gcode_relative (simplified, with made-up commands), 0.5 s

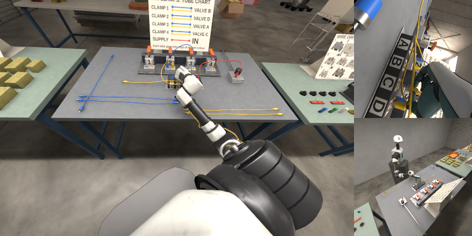R 559 -489 66, 40 -82 -42, 91 42 4, 2, tips 17 34 106, 19 56 109, 6 45 63, -11 43 55, -23 42 51. Base. Camera 101 -50 504, 43 -38 -82, -59 -80 6

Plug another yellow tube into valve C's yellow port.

G91 G1 X-1.7 Y1.8 Z-10.6 A-0.2 B0.2 C0.0 S0.1
M100 (thumb) -0.1 1.0 -0.6
M100 (index) -0.4 -1.0 -0.8
